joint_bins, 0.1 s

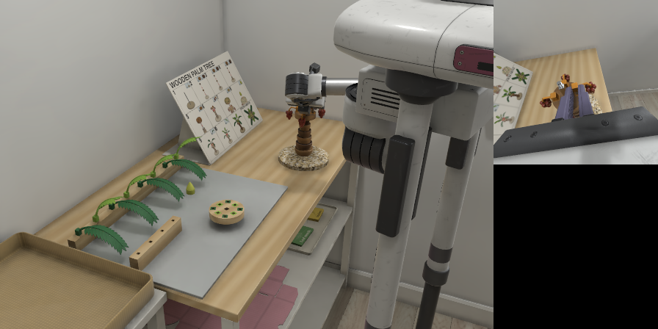R joints 93 91 -94 120 -147 94 96, 653 -408 201, 28 -79 -55, -94 -34 1, 11. Torso joints 662. Base. Camera -159 865 774, 57 -68 -46, -76 -64 -1

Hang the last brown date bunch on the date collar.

128 127 127 127 127 128 128 0 128 128 128 128
